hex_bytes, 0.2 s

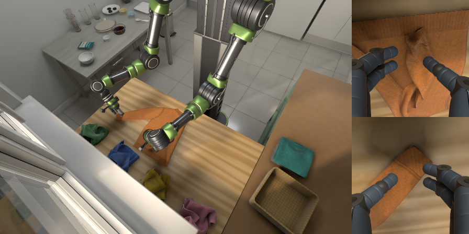R -445 981 653, 0 100 0, -79 0 61, 36, tips 0 -27 145, 12 26 147, -12 26 147. L -196 956 412, -9 99 8, -72 -12 68, 36, tips 0 27 145, 12 -26 146, -12 -26 146. Base. Camera 1833, -6 85 53, 100 7 0

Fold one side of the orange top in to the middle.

800800800800800800B658008008008008008008008008007FF7BA76E86D86B79EB6B800800800800800800800800800800800800
